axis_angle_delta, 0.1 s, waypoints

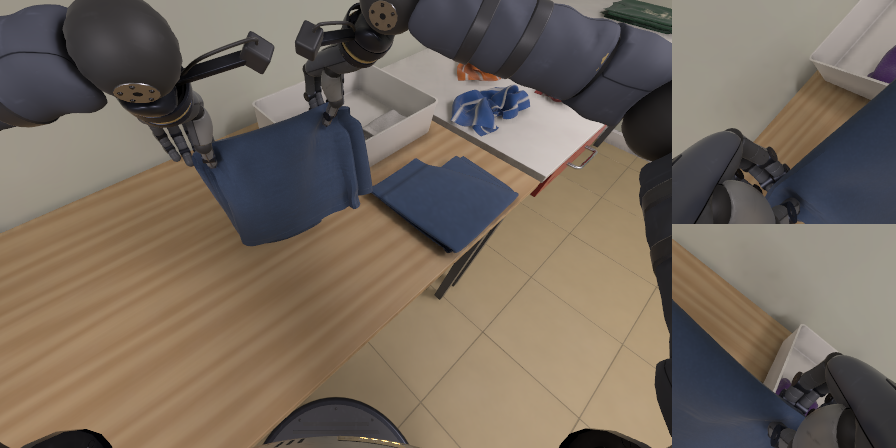R 578 16 1094, 0 0 -100, 77 64 0, 3, tips 18 44 121, 21 62 125, 4 62 125, -13 58 122, -27 58 109. L 469 189 1096, 0 1 -100, -91 -41 0, 4, tips 17 -44 122, 22 -64 126, 4 -63 125, -13 -58 122, -27 -59 109. Base. Head 0 53. Camera 124 0 1390, 61 0 -80, 0 -100 0

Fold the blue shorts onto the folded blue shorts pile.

right position: -0.7 -1.0 1.8; rotation: -0.15 0.19 0.97 1.1; gripper: 0.0; thumb: 0.2 2.0 -1.0; index: 0.0 -1.8 -0.6; middle: 0.0 -0.7 -0.3; ring: 0.0 -0.1 0.0; little: 0.0 0.1 0.0
left position: 0.2 -0.4 1.7; rotation: 0.04 0.06 1.00 1.2; gripper: 0.0; thumb: 0.2 -2.1 -1.1; index: -0.2 1.8 -0.6; middle: 0.0 0.8 -0.3; ring: 0.0 0.0 0.0; little: 0.0 -0.1 0.0
base: 0.0 0.0 0.1
head: 0.0 0.1
